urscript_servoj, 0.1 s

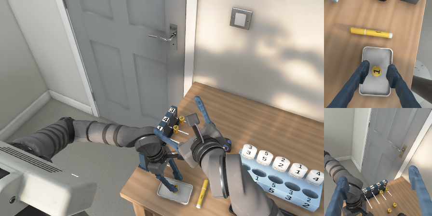R joints 69 38 -43 136 -128 70 -17, 433 38 1243, 38 87 -32, 89 -24 39, 124. L joints 40 38 -58 121 -153 96 -30, 440 57 836, 16 -39 -91, -93 -37 0, 37. Camera 70 -293 1822, 46 50 -74, 71 -70 -3
servoj([1.2001, 0.6623, -0.7578, 2.3681, -2.2399, 1.2255, -0.2963]) # right
rq_move(0) # right
servoj([0.7046, 0.6599, -1.0168, 2.1047, -2.6726, 1.6735, -0.5275]) # left
rq_move(179) # left

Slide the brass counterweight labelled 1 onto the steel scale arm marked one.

servoj([0.6693, 0.6558, -1.0260, 2.0754, -2.6863, 1.6279, -0.5340]) # left
